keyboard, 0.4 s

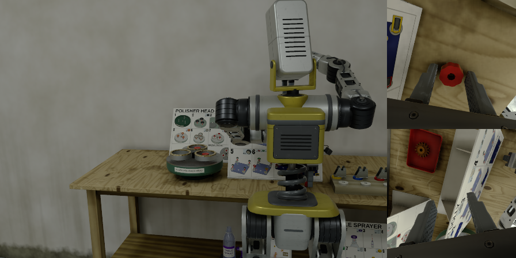R 437 231 1759, 0 100 1, 28 1 -96, 45. L 474 576 1514, 0 100 0, -6 0 -100, 41. Base. Camera 594, -1 21 98, 100 3 0

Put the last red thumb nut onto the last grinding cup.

L> f4 e1
